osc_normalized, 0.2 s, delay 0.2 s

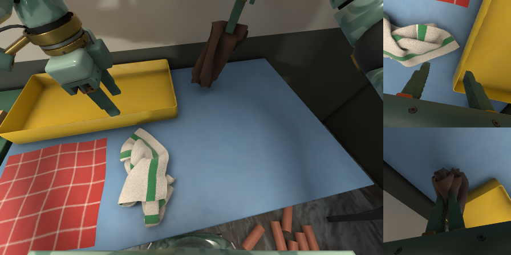R 649 -102 1033, 12 17 -98, -97 25 -7, 6. L 445 171 969, 3 -13 -99, 97 24 0, 55. Base. Camera 211 0 1203, 57 0 -82, 0 -100 0

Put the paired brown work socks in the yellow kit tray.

[0.084, 0.256, 0.086, 0.112, -0.199, -0.020, 0.92, -0.001, 0.038, -0.011, 0.022, 0.002, -0.151, 0.01, 0.000, 0.000, 0.000]
